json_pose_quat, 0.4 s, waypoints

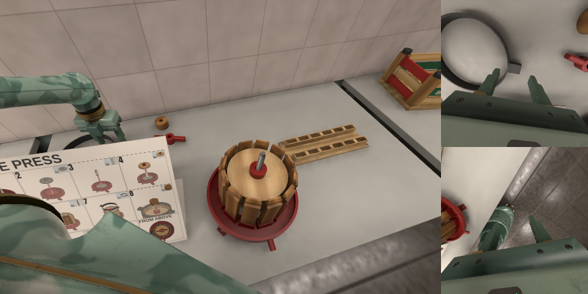R 367 -328 1104, 0 0 -100, -1 -100 0, 60. L 338 542 924, 0 0 -100, 49 -87 0, 61. Base. Head 25 52. Camera 113 33 1434, 56 26 -79, 43 -90 0
{"right": {"position": [0.367, -0.328, 1.104], "rotation": [0.002, -1.000, 0.004, 0.000], "gripper": 0.060}, "left": {"position": [0.338, 0.542, 0.924], "rotation": [0.001, -0.968, -0.251, 0.001], "gripper": 0.061}, "base": [0.000, 0.000, 0.000], "head": [0.444, 0.906]}

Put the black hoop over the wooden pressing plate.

{"right": {"rotation": [0.001, -1.000, 0.004, 0.000]}, "left": {"position": [0.336, 0.543, 0.876], "rotation": [0.000, -0.964, -0.266, -0.002]}, "head": [0.441, 0.906]}
